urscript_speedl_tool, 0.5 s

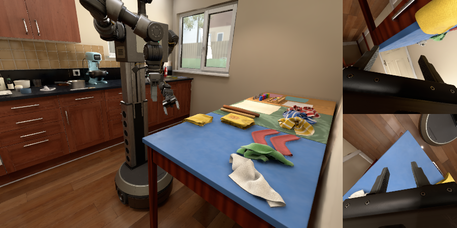R -83 183 773, 0 100 0, -24 0 97, 50. L 12 366 1133, 17 45 -88, 86 -50 -8, 90. Base. Camera 1266, 1 33 94, 100 -2 0

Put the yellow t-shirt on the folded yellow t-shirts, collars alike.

speedl(in_tool([0.000, 0.000, 0.000, 0.00, 0.00, 0.00]), a=5) # right
rq_move(139) # right
speedl(in_tool([0.106, 0.044, -0.063, -0.50, 0.42, 0.85]), a=5) # left
rq_move(46) # left
set_base([0.000, 0.000, 0.000])
